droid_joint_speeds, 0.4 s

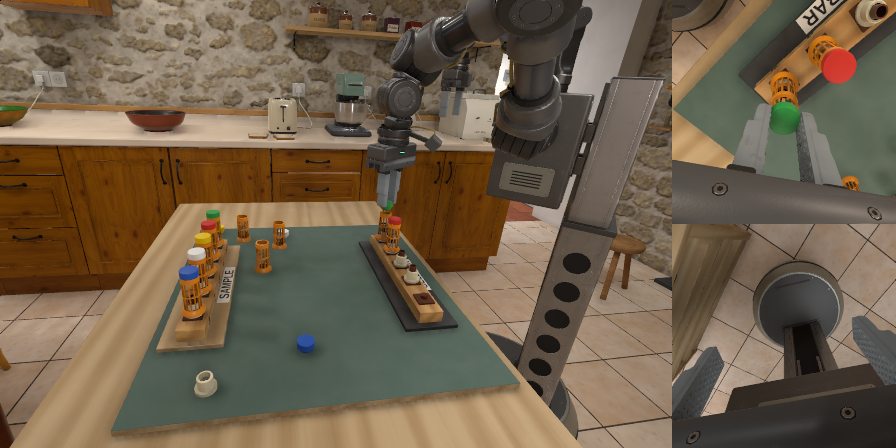R joints 149 3 -96 112 -57 52 -147, 317 15 1144, 0 0 -100, 0 -100 0, 110. L joints 13 127 -16 138 -62 23 124, 268 500 986, 0 0 -100, 17 99 0, 23. Torso joints 646. Base. Camera -49 1160 1222, 52 -77 -38, -82 -58 5

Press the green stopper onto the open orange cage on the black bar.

[0.00, 0.00, 0.00, 0.00, 0.00, 0.00, 0.00, 0.00, -0.03, -0.05, -0.03, 0.02, 0.01, -0.09, 0.01, 1.00, 0.000, 0.000, 0.000, 0.000]
